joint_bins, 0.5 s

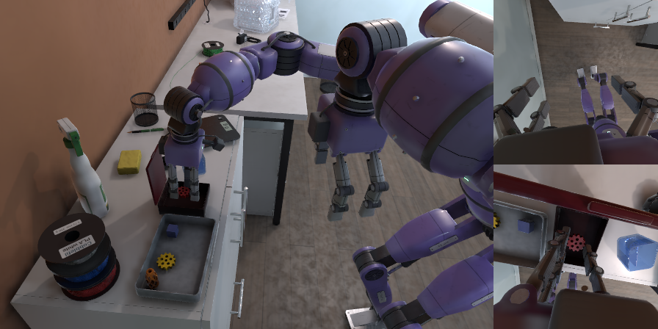R joints 119 58 -82 72 -87 83 -125, 737 -166 62, 6 -2 -100, -26 -97 0, 34. L joints 143 76 -76 117 -61 98 -105, 476 107 279, 0 0 -100, 0 -100 0, 128. Torso joints 317. Camera 719 506 688, -16 -75 -64, -98 18 3

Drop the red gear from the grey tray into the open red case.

121 125 127 126 124 121 128 90 128 128 128 128 128 128 128 255 128
